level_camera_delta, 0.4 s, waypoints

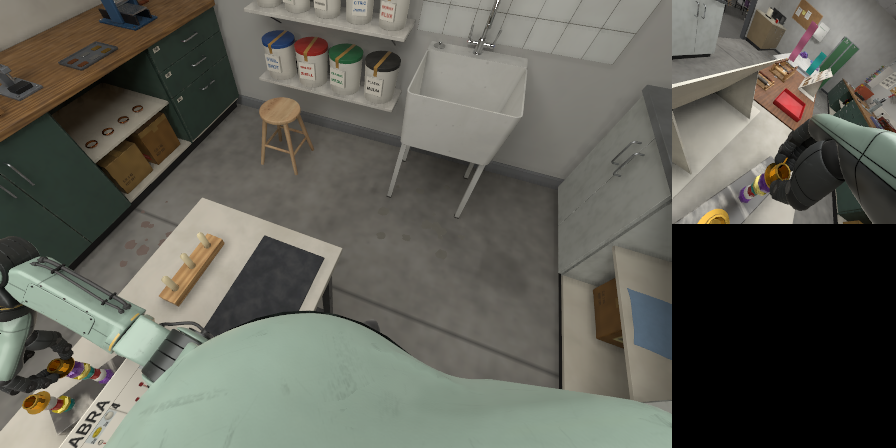R -583 675 106, -1 100 0, -37 0 -93, 24, tips 19 34 149, 31 77 150, 8 76 150, -14 49 80. Base. Camera 878, 0 83 56, 100 0 0

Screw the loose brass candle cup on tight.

R500500500500519499482t501510498i500495499m500495498r500500494 B500500500
